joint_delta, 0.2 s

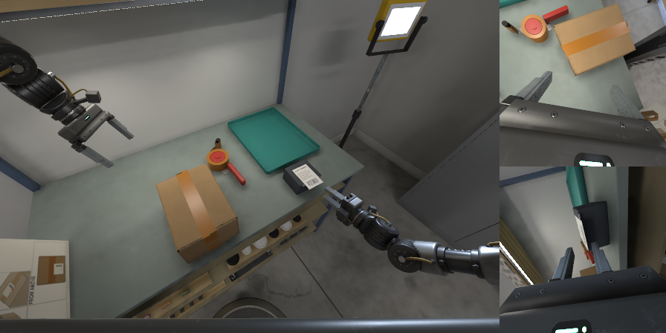R joints 38 58 -101 96 44 0 -30, 532 -303 944, 84 51 -20, -17 -9 -98, 34. L joints 114 54 -118 84 -70 40 29, 540 387 1180, -4 -47 -88, -100 8 0, 109. Torso joints 884. Base. Head 0 49. Camera 129 -1 1576, 65 0 -76, 0 -100 0

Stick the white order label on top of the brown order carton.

R469474510461551521500500 L500501500500500500500500 B500500500
